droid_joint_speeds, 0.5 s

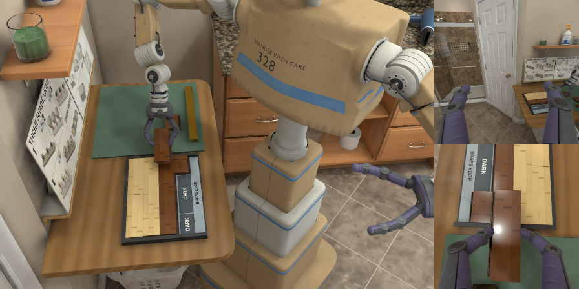R joints 54 78 -103 121 -23 -21 153, 276 -336 71, 30 29 -91, 74 -67 3, 43, tips 0 -30 146, 0 30 146. L joints -3 52 53 113 -75 32 155, 371 376 467, 65 -76 -7, -76 -65 2, 126, tips 0 75 146, 0 -74 147. Torso joints 653. Base. Camera 952 498 1119, -54 -46 -71, -66 75 1

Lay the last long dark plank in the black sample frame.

[0.02, -0.78, 0.20, 0.02, -0.45, -0.71, 0.61, 0.77, 0.000, 0.000, 0.000, 0.000, 0.000, 0.000, 0.00, 0.00, 0.01, 0.00, 0.00, 0.00, 0.00, 0.00, 0.000, 0.000, 0.000, 0.000, 0.000, 0.000, 0.000, 0.000, 0.000, 0.000]
